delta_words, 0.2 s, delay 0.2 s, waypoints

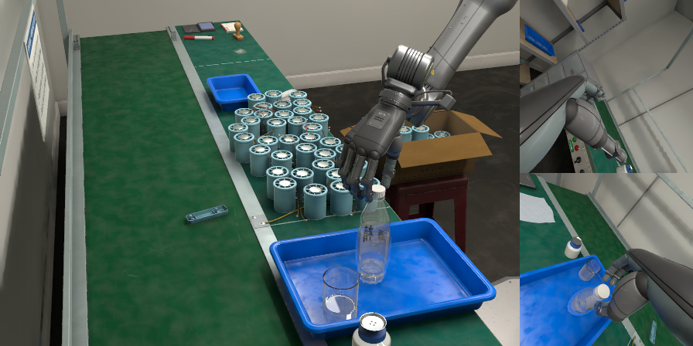R 217 665 1139, 0 100 1, -70 1 -71, 46, tips 18 24 148, 25 87 149, 5 87 149, -15 88 145, -33 90 130. L 837 617 705, -98 -9 16, 16 -2 99, 114, tips 18 13 147, 25 -124 148, 5 -124 149, -15 -125 145, -33 -123 122. Camera 894, -1 48 88, 100 2 0

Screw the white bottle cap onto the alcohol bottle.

R right 1 up 1 away 2 tipnear 1 ccw 46 tipright 1 open 1t500499500i500500500m500500500r500499500l501500500 L right 0 tipaway 0
